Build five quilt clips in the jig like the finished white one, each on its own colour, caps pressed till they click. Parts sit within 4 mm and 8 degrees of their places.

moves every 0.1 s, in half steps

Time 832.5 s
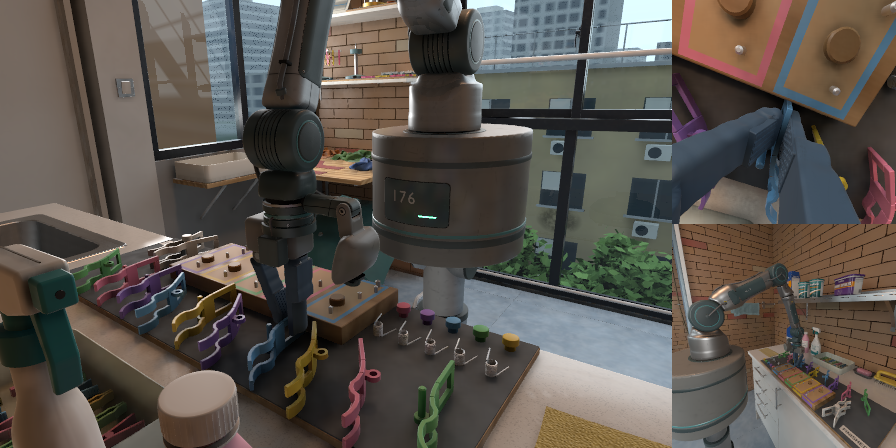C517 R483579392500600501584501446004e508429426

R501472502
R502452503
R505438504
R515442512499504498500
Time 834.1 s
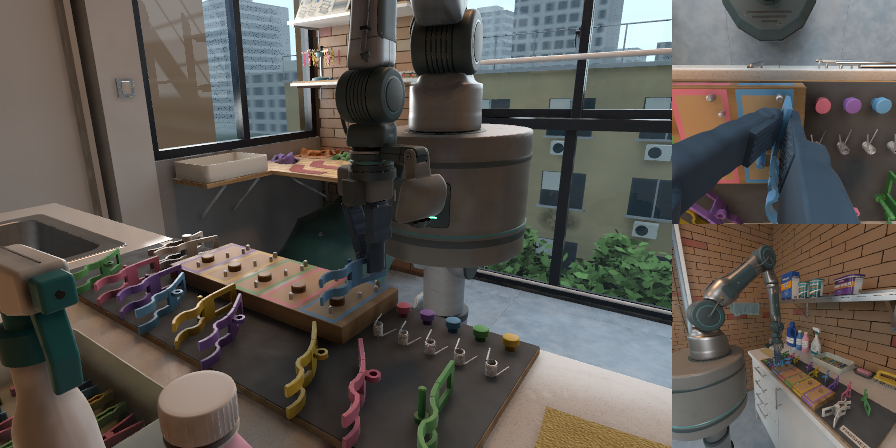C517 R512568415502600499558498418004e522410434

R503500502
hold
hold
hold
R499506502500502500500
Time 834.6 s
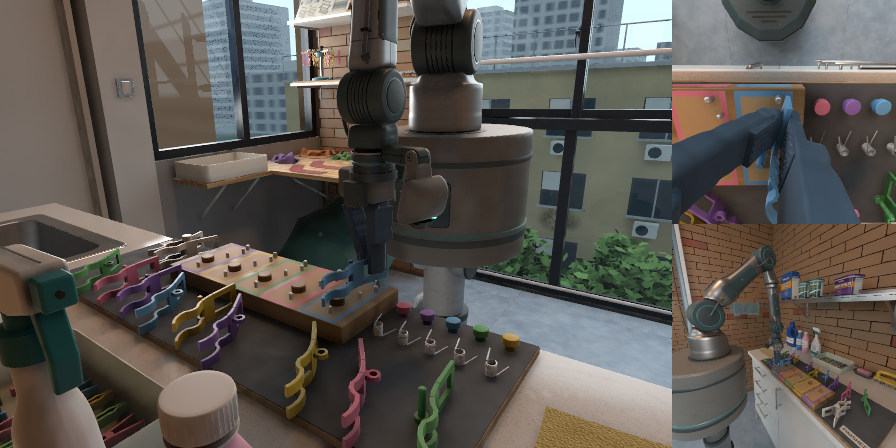C517 R513568415501600499558498418004e522410434

R499514502500504500500
R499516502
R500514500
R500508500
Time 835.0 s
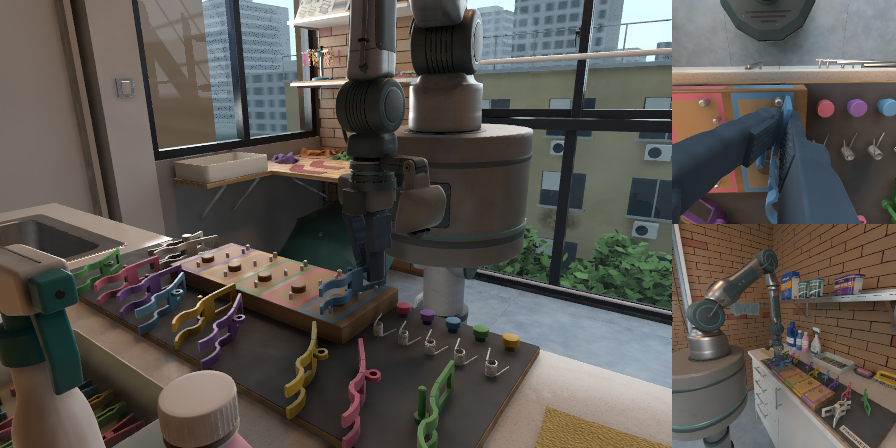C517 R512571415502600499556499417004e521413431

R501504503
hold
R501500503
hold
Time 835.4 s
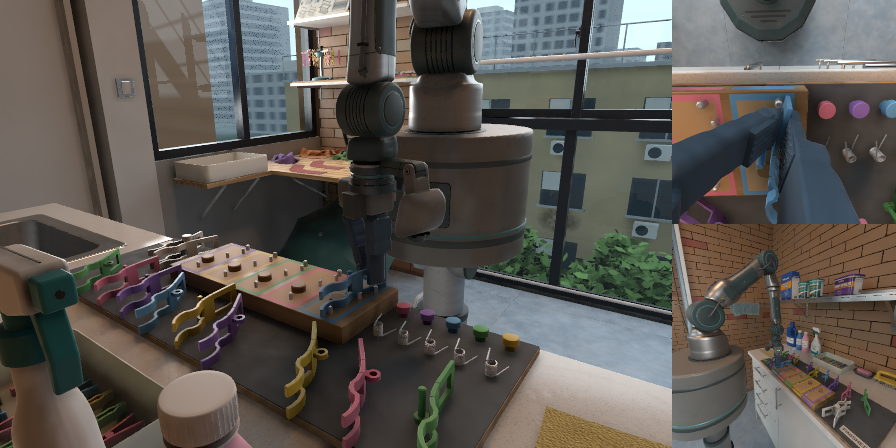C517 R512572415501600499556499417004e520414431

hold
R502498501500500500510
R502498501500500500509
hold
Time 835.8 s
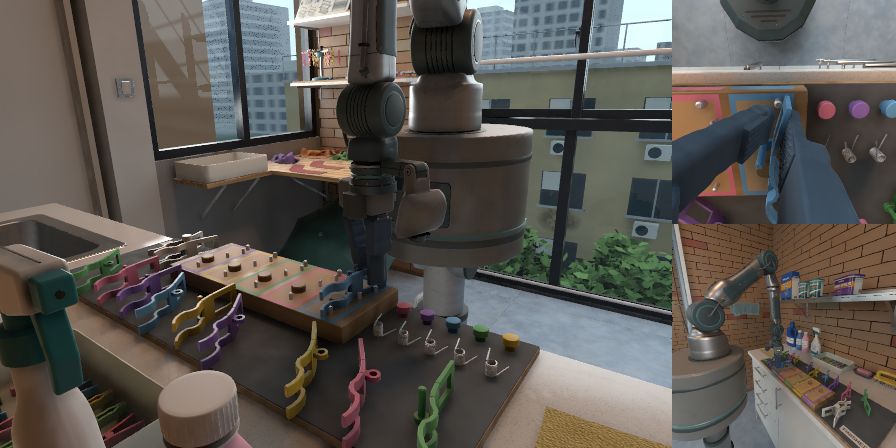C517 R512572415501600499556499417015e521414431

hold
R501496503
R501486503
R502472501500500500507
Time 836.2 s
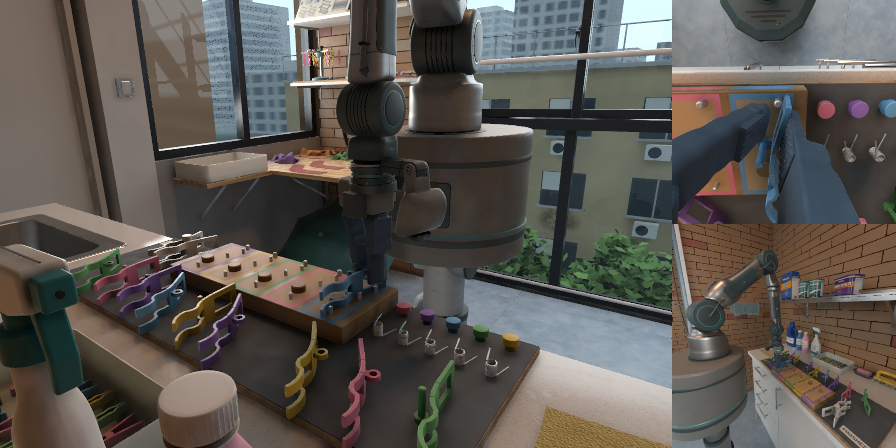C517 R512571415501600499556499417015e521413431

R502452501
R504440498500498500500
R516448484500492500500
R530464465498482499500
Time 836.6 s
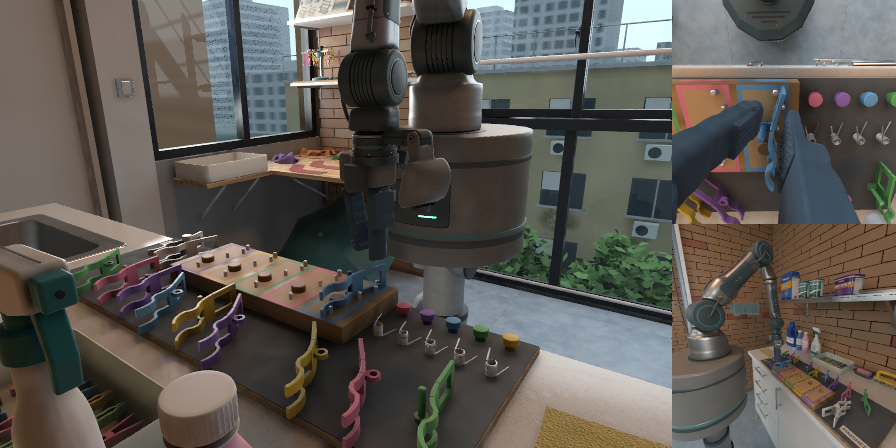C517 R514561413501600499558499419022e526405437

R544478440497460498500
R556488427497440498500
R562496421498430496500
R562502421498428494500
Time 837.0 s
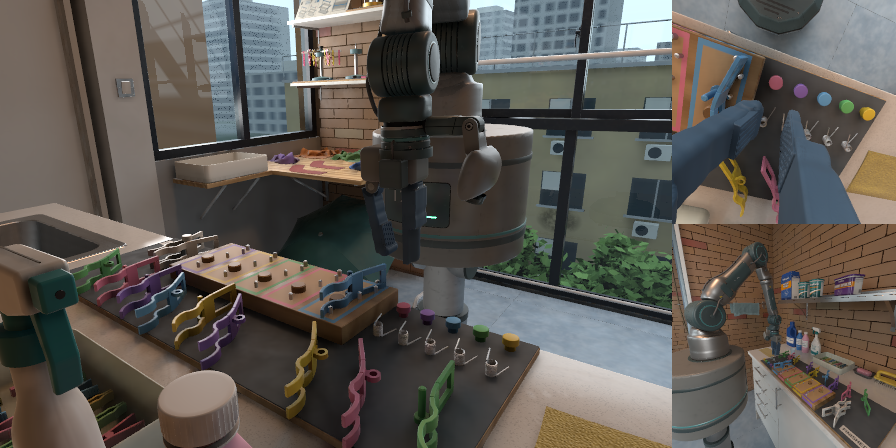C517 R524558398503600499585497447022e535405433

R559508421497428495500
R560512423498428495500
R561518422498428494500
R557526425499430494500
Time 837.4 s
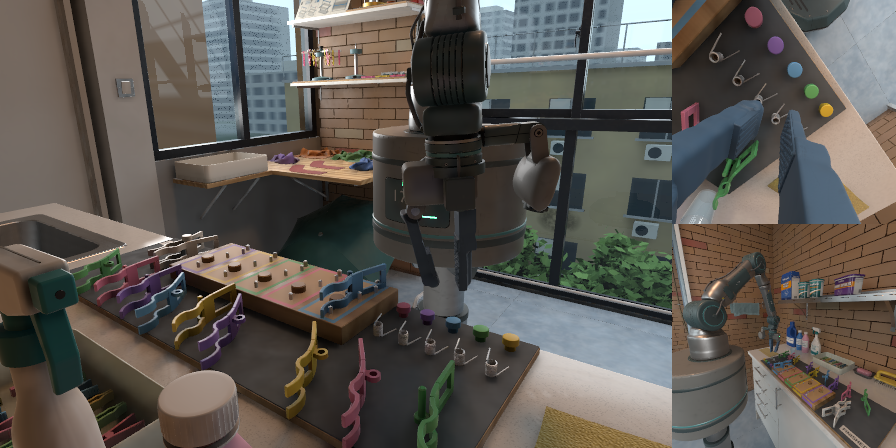C517 R537561381507600501600493498022e542412424

R551534435498436494500
R540538446499448494500
R527536465499468496500
R515530482498484499500
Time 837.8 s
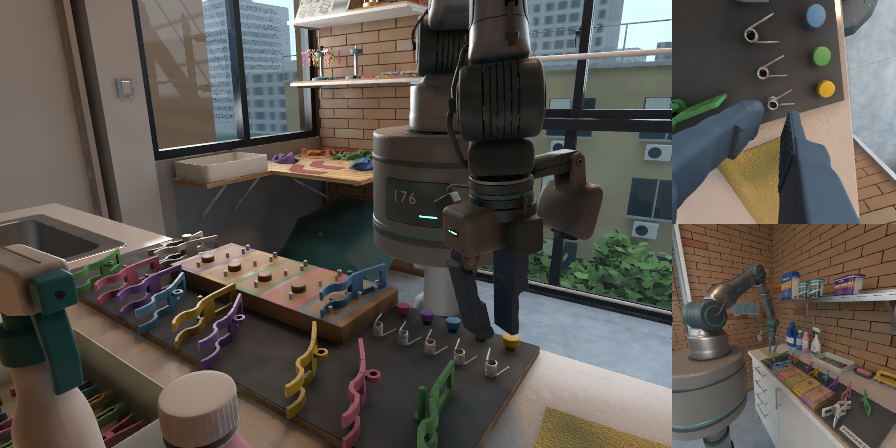C517 R546570369510599505593489535022e547423415

R504520495498494499500
R502510501
R499504502
hold
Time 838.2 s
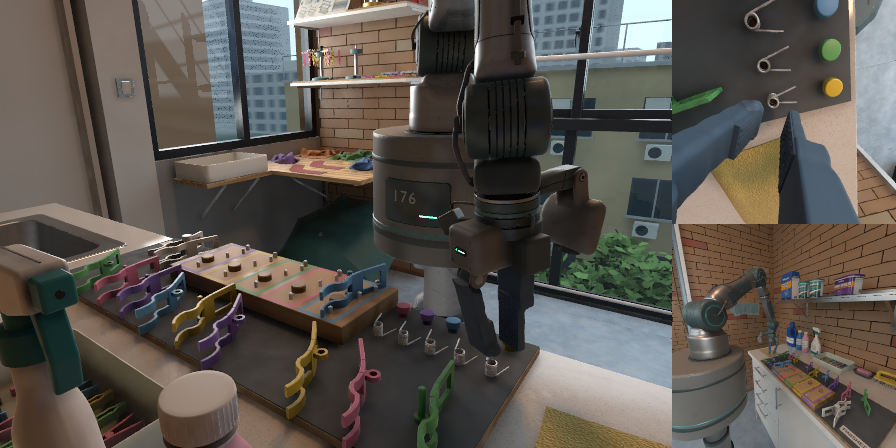C517 R547573368510599505592489538022e547426413

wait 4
R498496504
hold
hold
hold
R498510504
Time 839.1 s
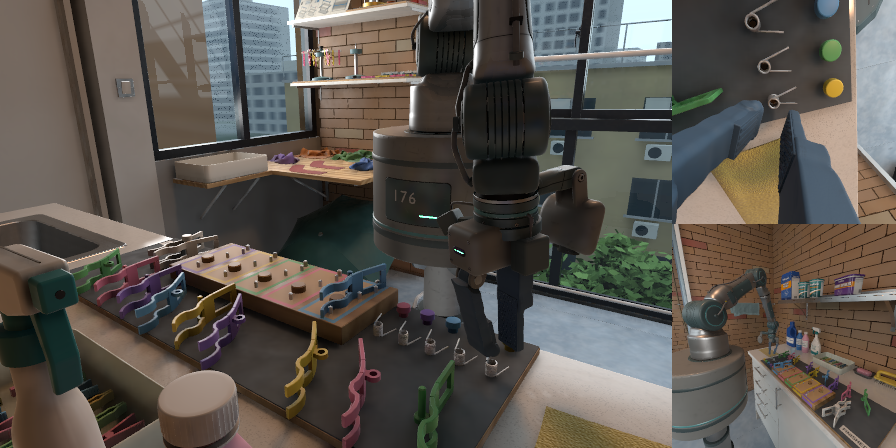C517 R546573368510599504592489538022e547426413

R498522504500502500500
R498532504
R497532501
R497526503
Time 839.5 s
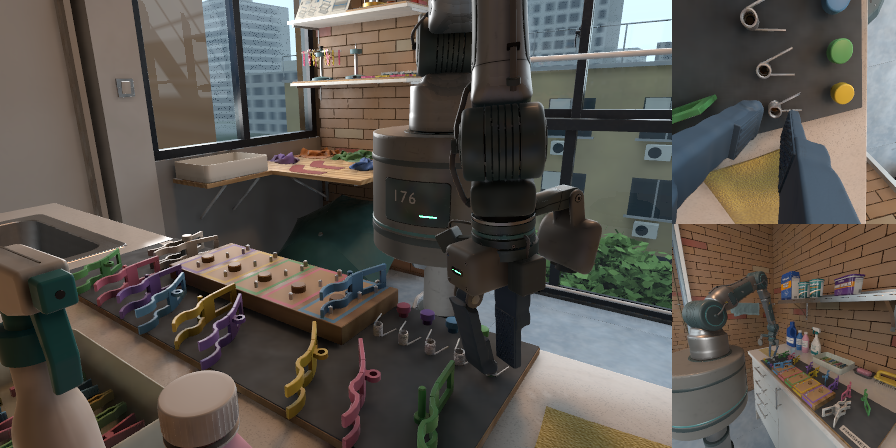C517 R546580368510599505592489537022e546431410

R497516501
R497508501
R497502501
hold
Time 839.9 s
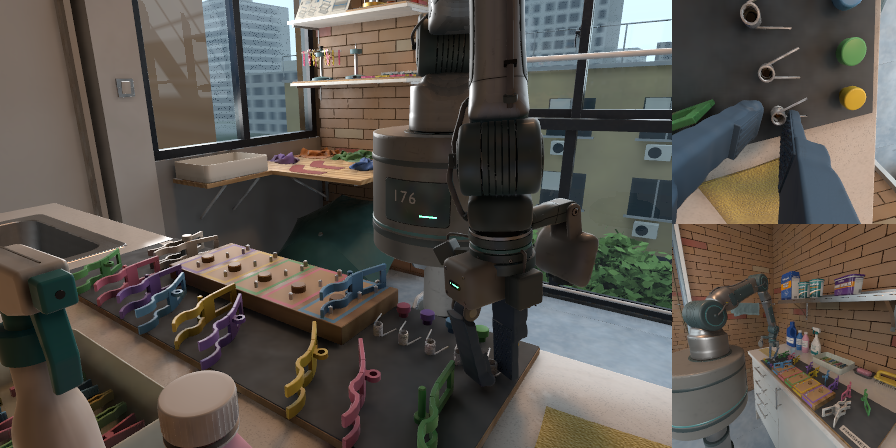C517 R546582367510599505592489537022e546433409

hold
R500498504500500500487
hold
hold
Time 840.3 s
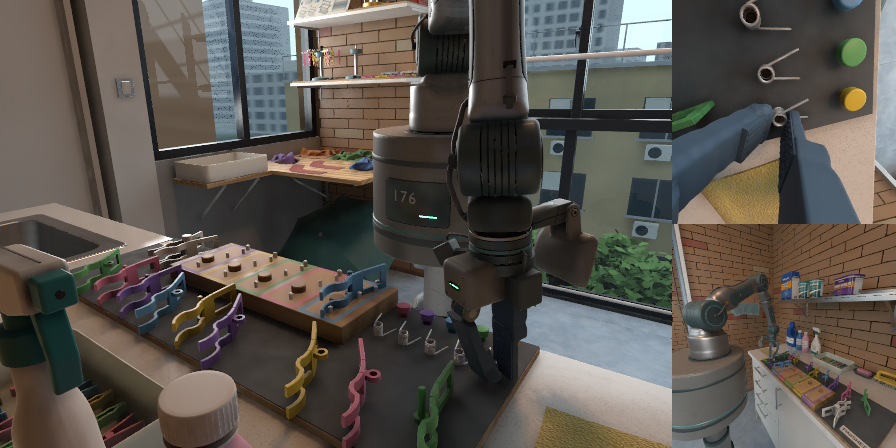C517 R546583368510599505592489537013e546433409

hold
R499490502
R499478502499500502496
R498458506
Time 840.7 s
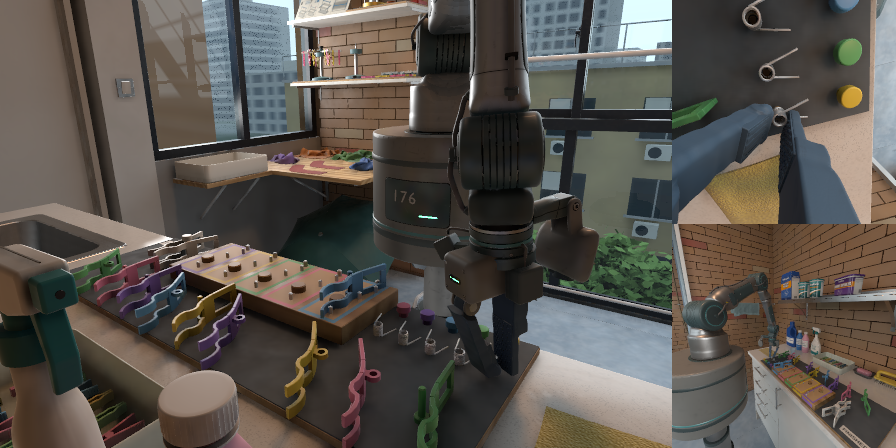C517 R546580368509599504592490537013e546432410

R494438509
R479430524501502498500
R460432546
R442444565501502498500
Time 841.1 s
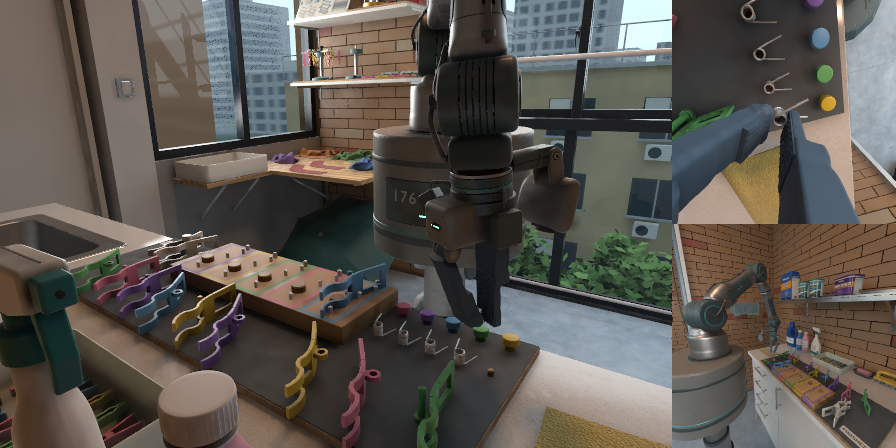C517 R540566374510599504593489536013e544420417

R429458575503502499500
R426470578503502499500
R426478581503502499500
R424484582503504499500
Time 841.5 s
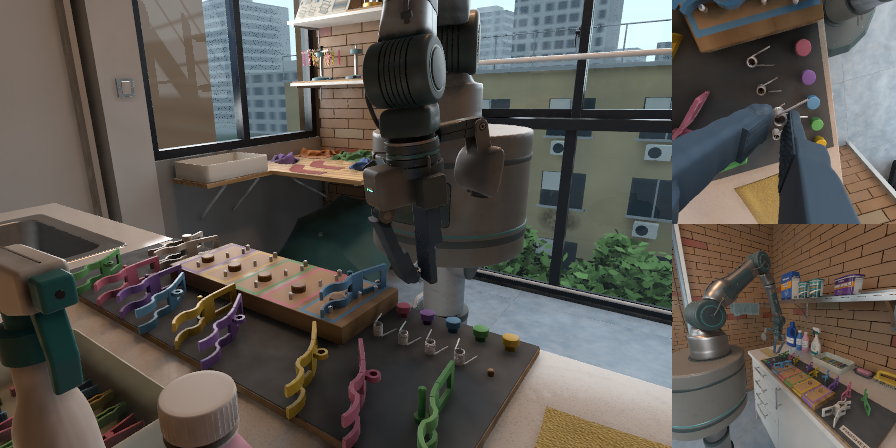C517 R524560390512599505593487534013e533411427

R424490582
R426496579502502501500
R431502573502502501500
R444510561
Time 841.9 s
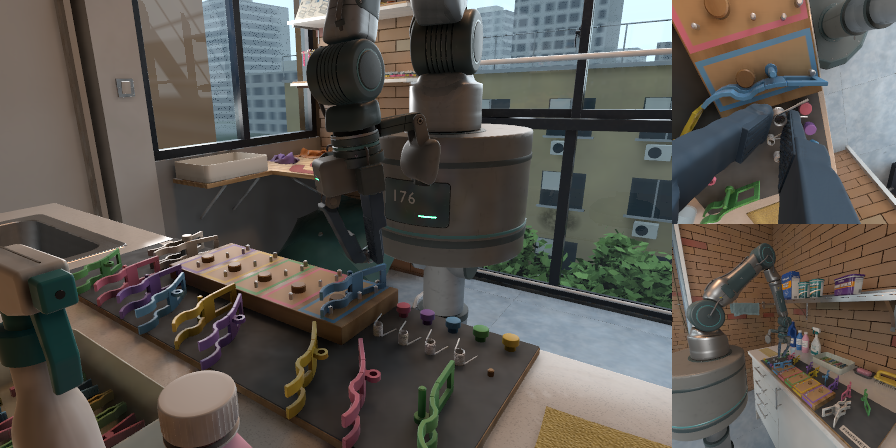C517 R509560406513599505594486532013e522408435

R462514542
R479514524
R492510512500500500500
R498506506
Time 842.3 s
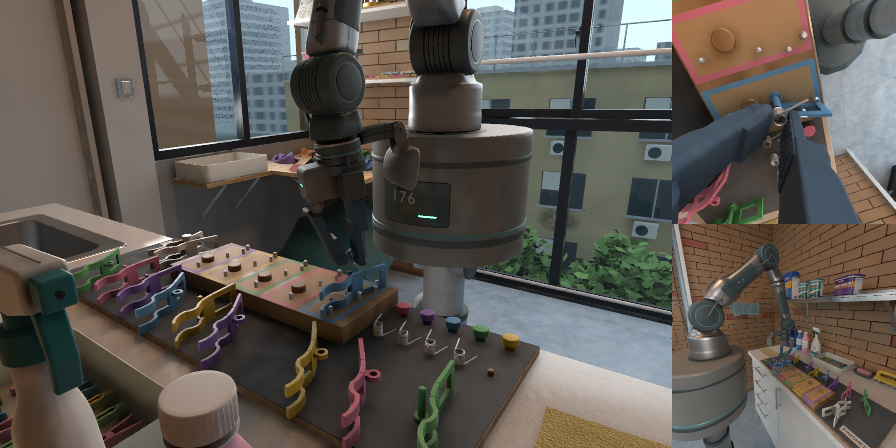C517 R505563411513599505594486532013e517410437

R499502502
hold
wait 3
R501500503
R504500501
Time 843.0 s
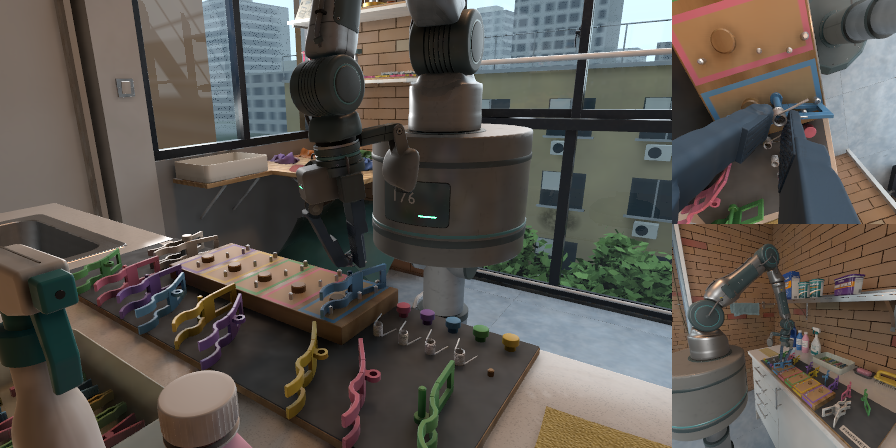C517 R505563411513599505594486532013e516410437

hold
hold
hold
R501502503499500502500
R501508504
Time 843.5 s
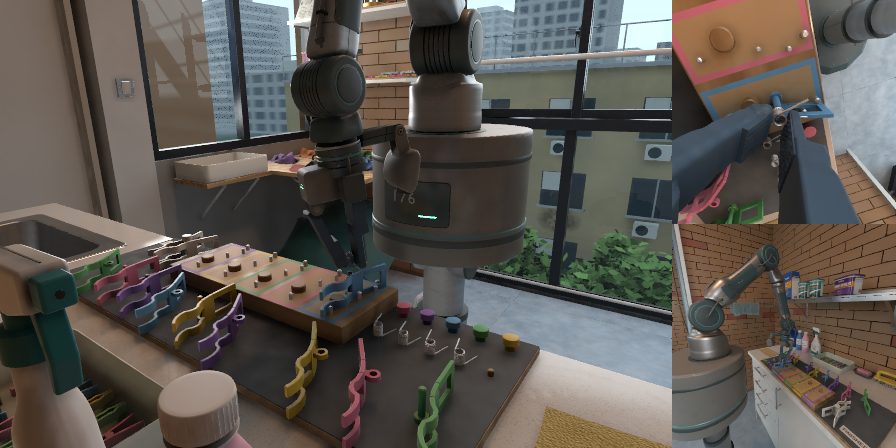C517 R505564410513599505594487532013e517410436

R501510504499500502500
R501510503
R501506503
R501502503
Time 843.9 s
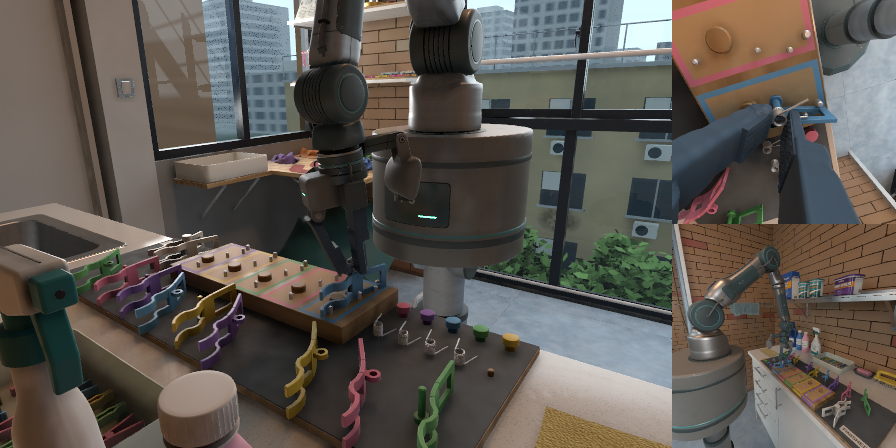C517 R505566411512599505594487532013e516412435

hold
R501500503
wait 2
R501500503500500500510
R501500503500500500509
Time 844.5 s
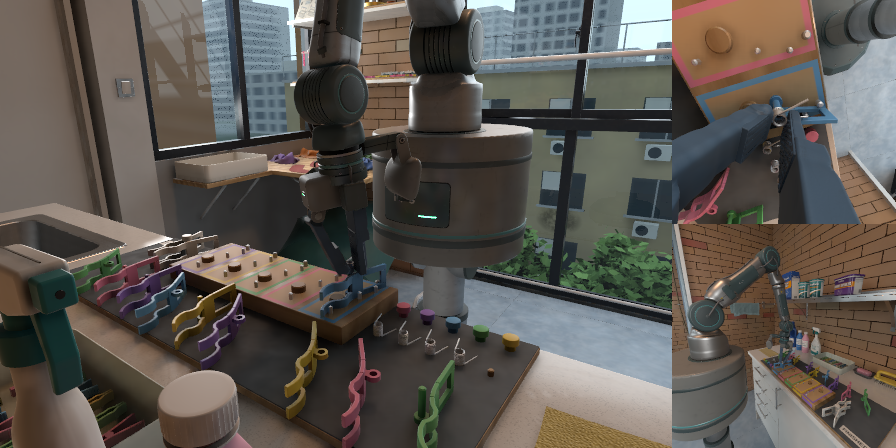C517 R505566411512599505594487532014e516412435

hold
hold
R499492502500500500493
R499482502
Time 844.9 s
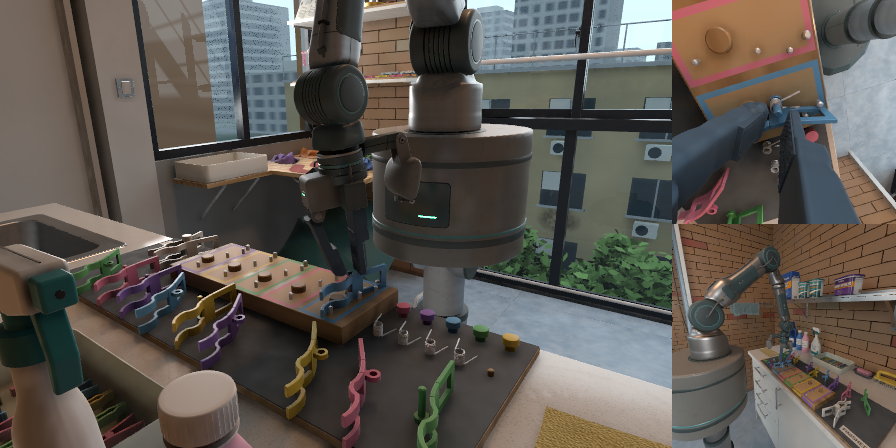C517 R505566411512599505594487532015e516412435

R483472507
R459470515499502502500
R431474522499508504500
R411480526499512504500
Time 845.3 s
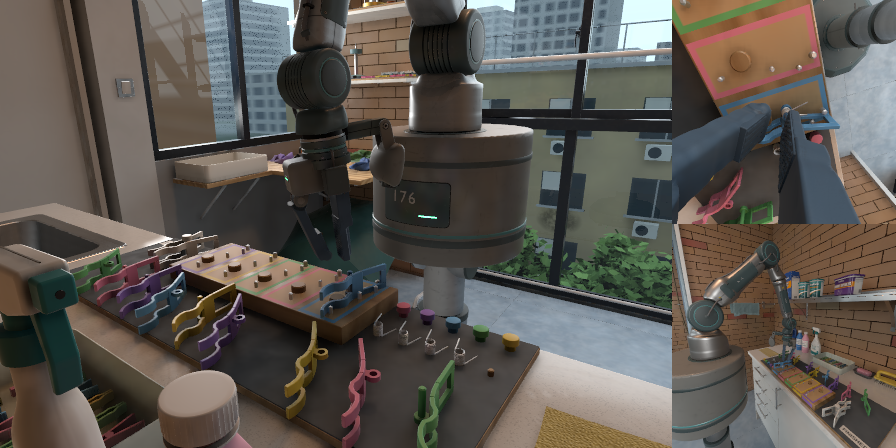C517 R497561413511599504595489530015e513409441

R400486529498514506500
R397492530498514506500
R397496528500514506500
R398498529501514506500
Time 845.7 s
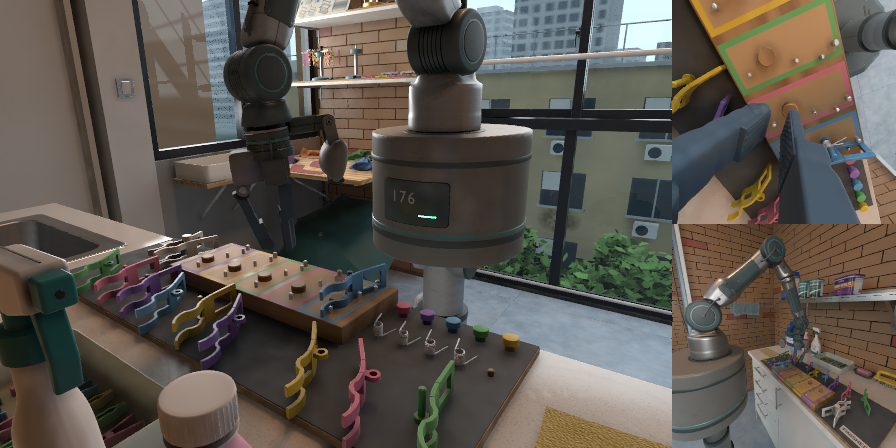C517 R475559419508600502598492520015e503410448

R398502529500514508500
R399506530499514508500
R400510529499514508500
R400514527501514508500
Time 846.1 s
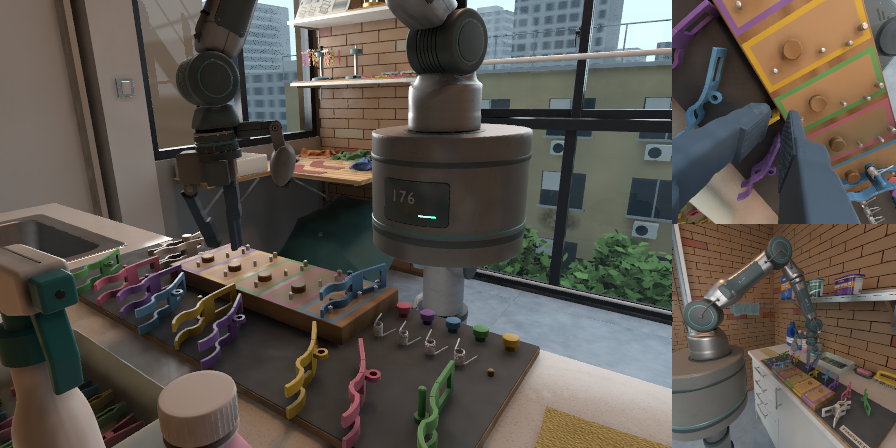C517 R453561425504600500599496510015e493415454

R407518527501512508500
R418524524500510506500
R437526518500508504500
R462524510
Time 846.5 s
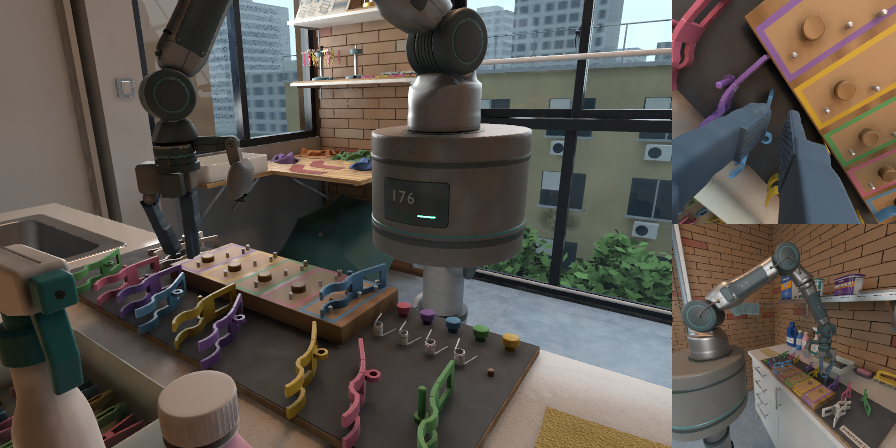C517 R435566430501600500600499502015e483423457

R484520504
R496512502
R500506502
R502502500500502502500
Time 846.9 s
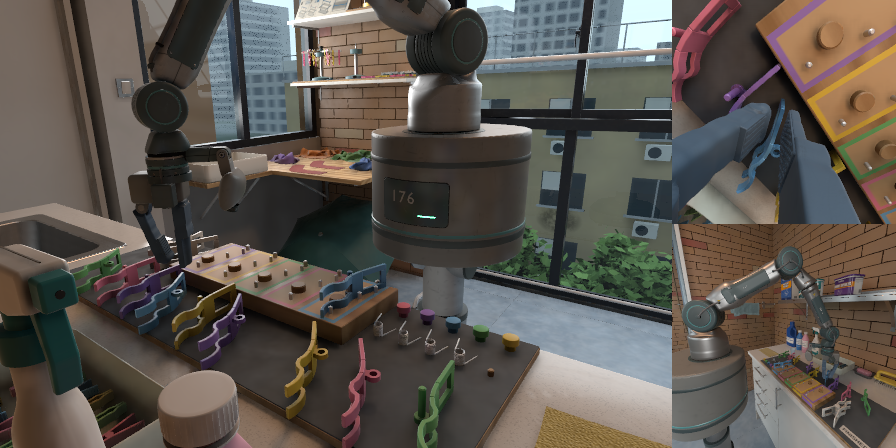C517 R432570431501600501600499502015e481427457

hold
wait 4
R504496500
hold
hold
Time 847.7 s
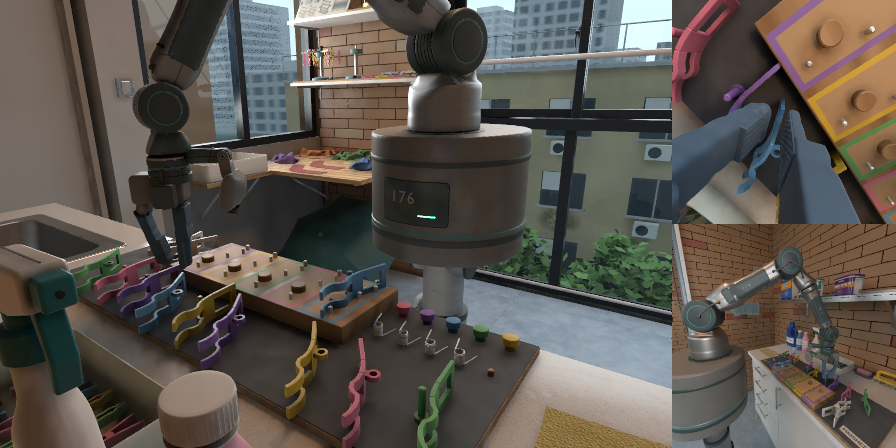C517 R432570431500600501600500501015e481427457

hold
R504508498
R506520498
R504530498
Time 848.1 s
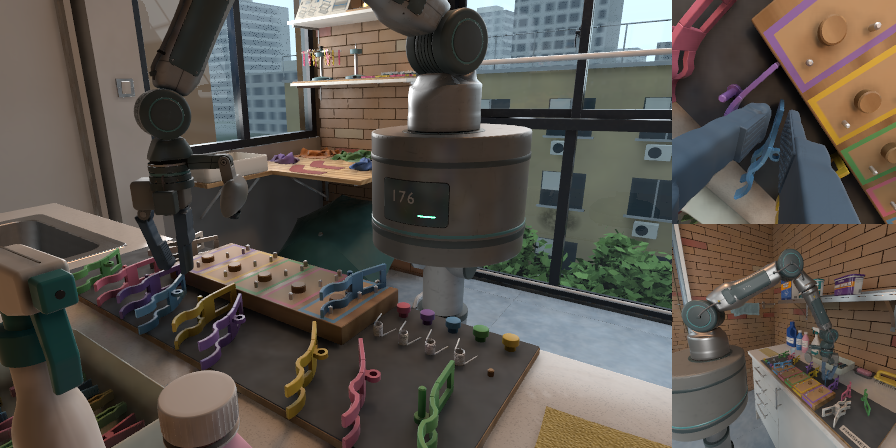C517 R433573431500600501600500501015e481428456

R502534500
R500528500
R500518502
R502508502
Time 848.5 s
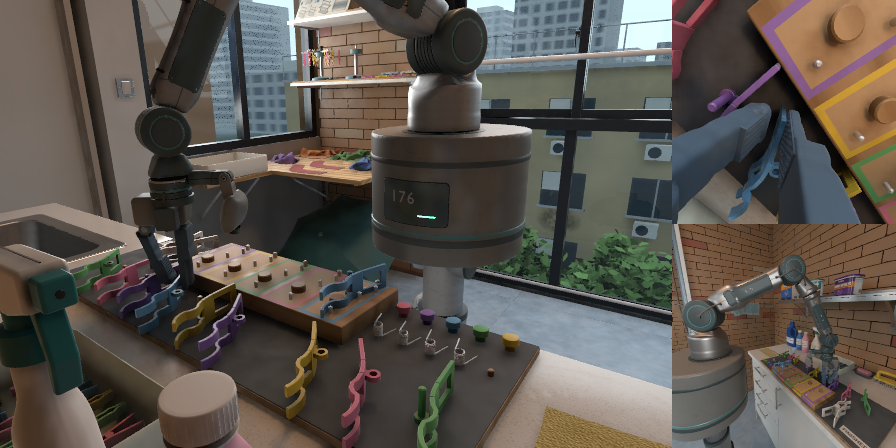C517 R432579431500600501600500501015e478433455

R502504500
hold
hold
R504498500500498500485
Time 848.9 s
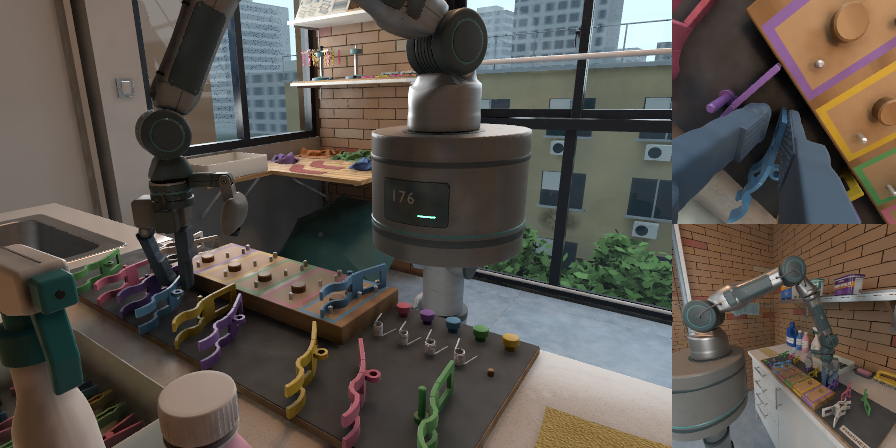C517 R432579430500600501600500501015e478434455

hold
hold
hold
R502494502
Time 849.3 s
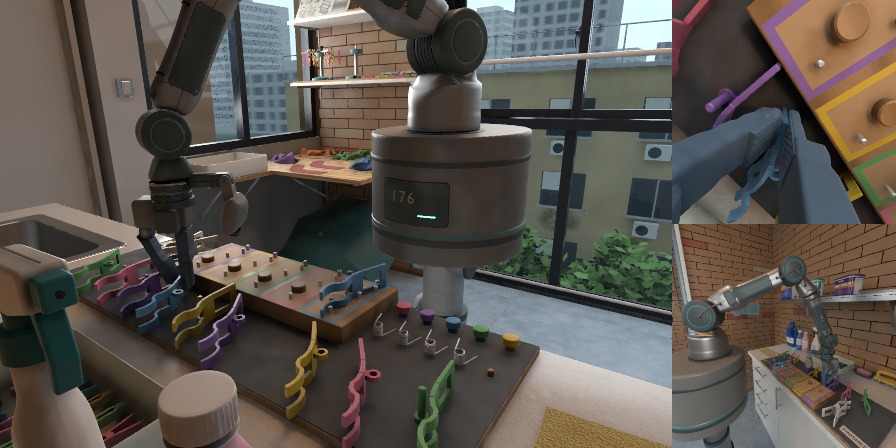C517 R432579430500600501600500502004e478434455

R502484502
R506470500500502502500
R522450498500504502500
R544434499500506500500
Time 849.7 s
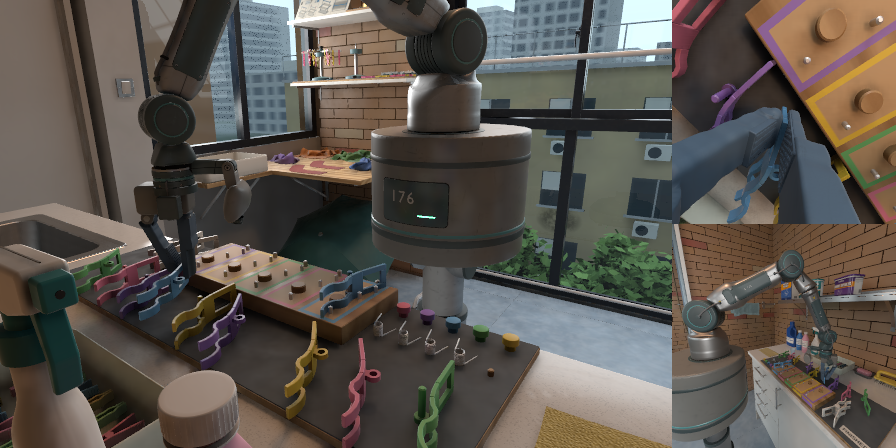C517 R435572430499600500600501500004e481429455

R570432496500510498500
R590444496500514498500
R600456493500516498500
R604466492500516498500
